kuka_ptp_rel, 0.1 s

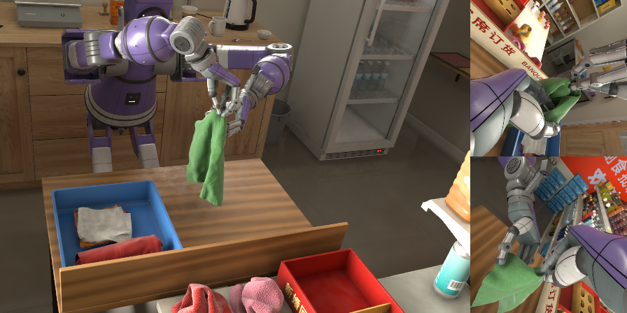R joints 148 1 -86 39 125 -79 -49, 600 91 363, 19 0 -98, 1 100 0, 0, tips 11 43 124, 23 50 126, 4 51 126, -12 47 121. L joints 147 67 -110 115 120 -19 87, 549 93 310, 4 -100 -8, -91 -7 42, 21, tips 15 -29 125, 21 -65 125, 4 -65 125, -12 -65 122. Torso joints 339. Base. Camera 1634 -404 927, -75 41 -52, 39 91 16

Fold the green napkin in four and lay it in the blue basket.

L: PTP_REL {A1 0.20, A2 0.01, A3 -0.11, A4 0.12, A5 -0.20, A6 0.01, A7 0.31}
L: GRIP(12.2)
L: SET_thumb({thumb_x 0.0, thumb_y -2.9, thumb_z 0.4})
L: SET_index({index_x 0.0, index_y 4.3, index_z -0.4})
L: SET_middle({middle_x 0.0, middle_y 3.2, middle_z -0.4})
L: SET_ring({ring_x 0.0, ring_y 1.8, ring_z 0.1})
